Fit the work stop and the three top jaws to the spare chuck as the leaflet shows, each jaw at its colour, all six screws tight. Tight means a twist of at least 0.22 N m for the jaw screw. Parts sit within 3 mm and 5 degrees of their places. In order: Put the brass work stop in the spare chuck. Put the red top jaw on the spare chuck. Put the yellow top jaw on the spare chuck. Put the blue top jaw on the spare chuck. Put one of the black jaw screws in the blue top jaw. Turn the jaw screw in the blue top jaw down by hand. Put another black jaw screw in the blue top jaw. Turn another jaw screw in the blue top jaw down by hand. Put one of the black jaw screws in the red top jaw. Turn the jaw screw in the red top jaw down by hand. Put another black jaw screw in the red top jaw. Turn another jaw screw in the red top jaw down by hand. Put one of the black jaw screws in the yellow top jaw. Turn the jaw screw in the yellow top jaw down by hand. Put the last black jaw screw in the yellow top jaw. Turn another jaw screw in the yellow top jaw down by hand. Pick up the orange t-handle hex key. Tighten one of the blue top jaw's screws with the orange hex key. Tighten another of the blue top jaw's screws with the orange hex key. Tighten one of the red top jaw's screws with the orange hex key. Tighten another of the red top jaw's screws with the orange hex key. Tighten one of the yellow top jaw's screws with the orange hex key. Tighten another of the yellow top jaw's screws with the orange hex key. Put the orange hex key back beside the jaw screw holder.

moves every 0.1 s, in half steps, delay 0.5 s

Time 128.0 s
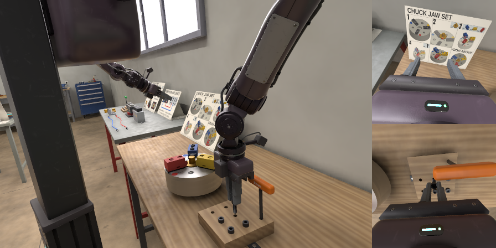C515 R522594386500600500541500409013e546471338 L470547561570557544553500415070e366456517

hold
R498500498
R496500499
hold
hold
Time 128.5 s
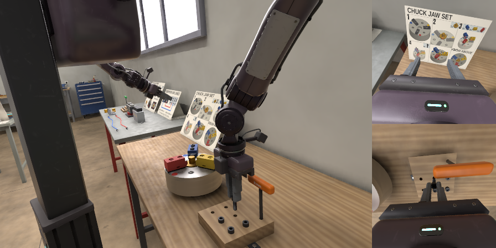C515 R522593386500600500541500409013e546470337 L470547561570557544553500415070e366456517

hold
R498488500500488498500
R498474502500472498500
R495456505500454500500
R488444512500436500500
R478436528500420500500
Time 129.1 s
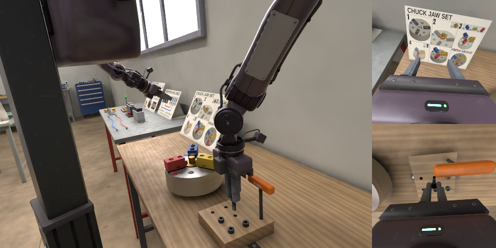C515 R521593386500600500541500409013e546470337 L470547561570557544553500415070e366456517

R471436543500408500500e521486539
R463446557498400500500
R456458566498398500500
R451472573500400500500
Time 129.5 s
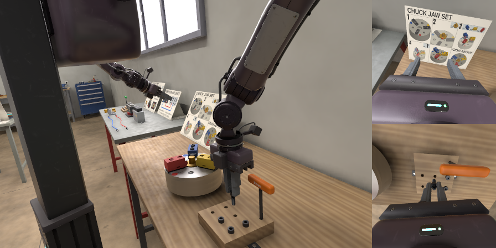C515 R521588387500600500559500419013e546467335 L470547561570557544553500415070e366456517

R450482575500400500500
R448488577500400498500e509510640
R446494578500398500500e497502640
R448498577500398500500
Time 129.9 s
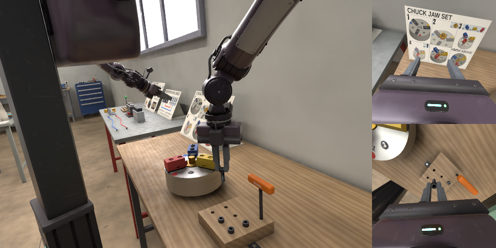C515 R516576394500600501594500465013e550464342 L470547560570557544553500415070e366456517

R448498577500400500500
R448498576500402500500
R449498573500404500500
R456500564500414500500
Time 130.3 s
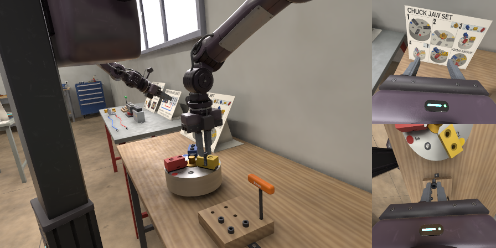C515 R504570413501600500587499549013e555467369 L470547561570557544553500415070e366456517

R466502550500430502500
R479512532500454502500
R490518514502476500500
R494514503502490500500
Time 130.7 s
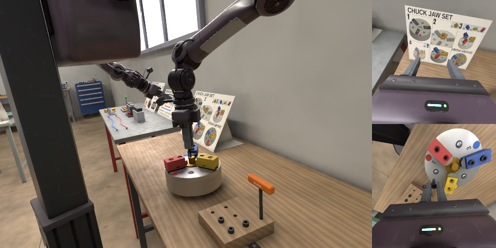C515 R493570431501600500528500596013e549467397 L470547561570557544553500415070e366456517

hold
hold
R501498496500500500500
hold
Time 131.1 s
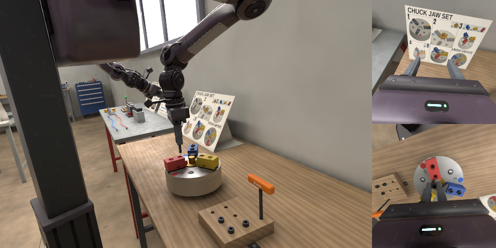C515 R486571443501600500476500597013e542466411 L470547561570557544553500415070e366456517

R500500498
R499510496
R501522496500500502500
R501528496
R500532498
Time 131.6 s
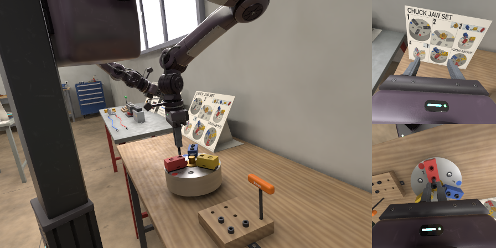C515 R485573443501600500471500596013e541467412 L470547561570557544553500415070e366456517

R500530498
R499526496
R500514498
hold
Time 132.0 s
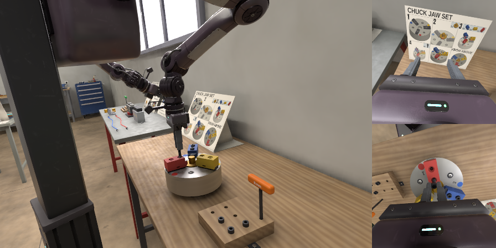C515 R485576443500600500471500596013e541468412 L470547561570557544553500415070e366456517

hold
hold
R499504496500548500500
R499504496500598500500
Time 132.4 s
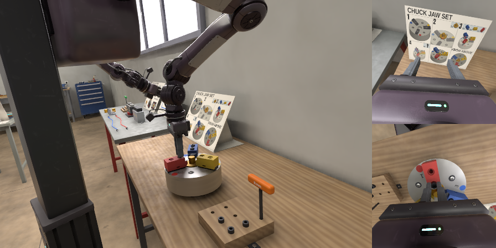C515 R485582443500600500471500596013e539472412 L470547561570557543553500415070e366456517

R499504496500616500500
R499504496500618500500
R499504496500618500500
R499504496500618500500
R499504496500618500500
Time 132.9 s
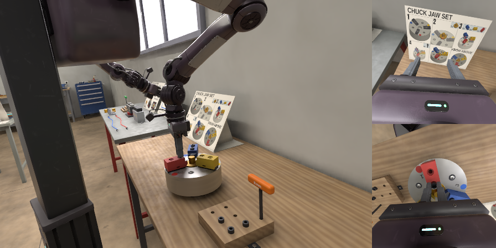C515 R485582443500600500476500597013e540474411 L470547561570557544553500415070e366456517

R499504496500618500500
R499504496500618500500
R500504498500620500500
R500504498500620500500e494522487
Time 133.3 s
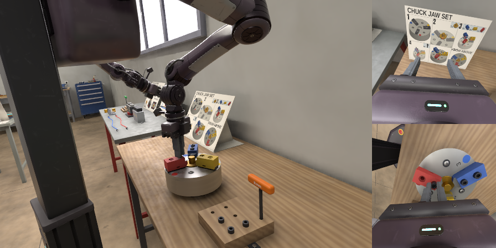C515 R485582443500600500566500575013e540482404 L470547561570557543553500415070e366456517

R500504498500618500500e497510494
R500504498500618500500e498500502
R500504498500618500500e498504498
R500504498500618500500e498502500
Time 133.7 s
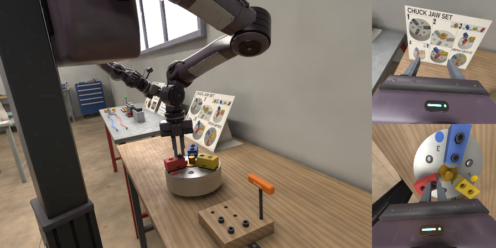C515 R485582443500600500600500508013e539490398 L470547561570557544553500415070e366456517

R500504498500618500500e501496504
R502504498500618500500e500500502
R502504498500620500500e500500502
R502504498500620500500e498504498
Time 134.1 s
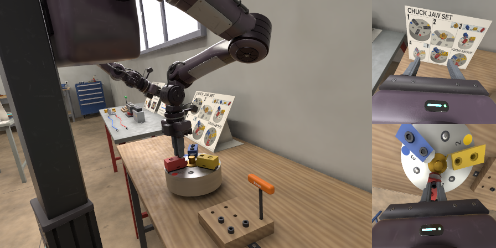C515 R485583443500600500569500427013e538493396 L470547561570557544553500415070e366456517

R502504498500618500500e498502500
R502504498500618500500e500500500
R502504498500618500500e500502500
R501504496500618500500e500500500
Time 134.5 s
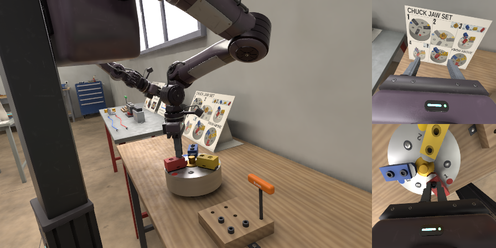C515 R485583443500600500487500401013e538493396 L470547561570557544553500415070e366456517

R501504496500618500500e497506496
R501504496500618500500
R501504496500610500514
R501504496500570500509
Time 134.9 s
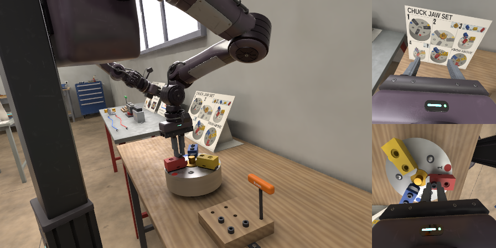C515 R485583444500600500410500457013e538493396 L470547561570557544553500415070e366456517

R501504496500526500500
hold
hold
hold
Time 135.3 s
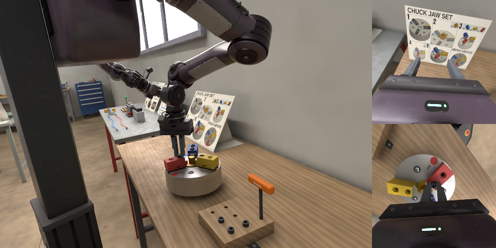C515 R485583444500600500410500543013e537495394 L470547561570557543553500415070e366456517

hold
hold
R500498498500492500500
R498498498500452500500e507482517
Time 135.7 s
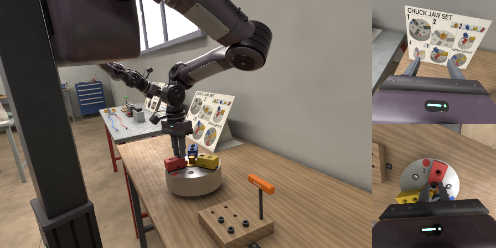C515 R485583443500600500427500568027e536497392 L470547561570557544553500415070e366456517

R498498498502408500500
R500498498500390500500
R500498498500386500500e508470527
R498498498500384500500
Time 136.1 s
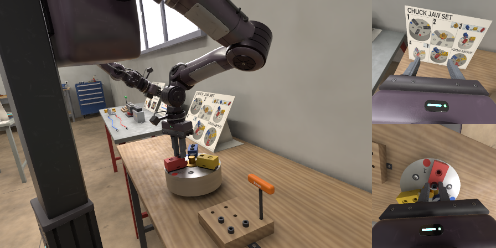C515 R485583443500600500427500568022e536497392 L470547561570557544553500415070e366456517

R497500496500384500500
R499500496500386500500e507464529
R499498496500386500500
R499498496500384500500
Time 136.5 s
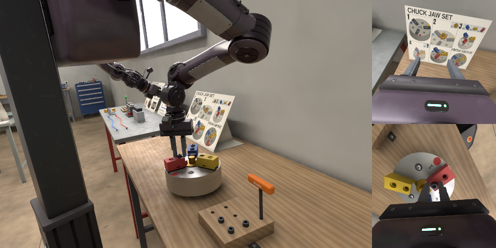C515 R485583443500600500402500518022e538493396 L470547561570557544553500415070e366456517

R499498496500384500500e501462530
R499498496500386500500
R499498496500386500500
R499498496500386500500e493460532
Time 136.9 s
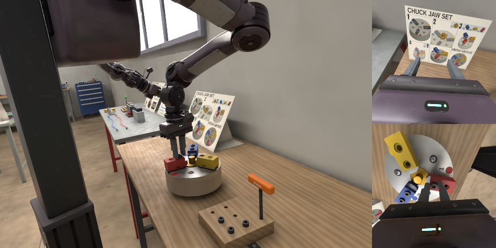C515 R485583443500600500431500428022e540486402 L470547561570557544553500415070e366456517

R502498498500386500500
R502500498500386500500
R501500496500384502500e491470522
R499498496500384502500e497486509
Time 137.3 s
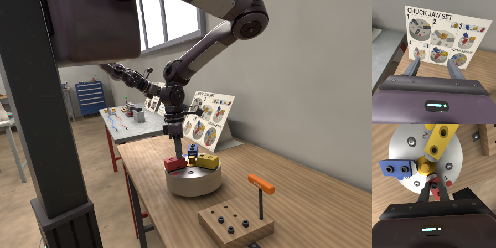C515 R485583443500600500511500401022e540478408 L470547561570557544553500415070e366456517

R499498496500386500500e499494504
R502498498500386500500e498500502
R502498498500384500500e500500500
R502500498502386500500e502502498
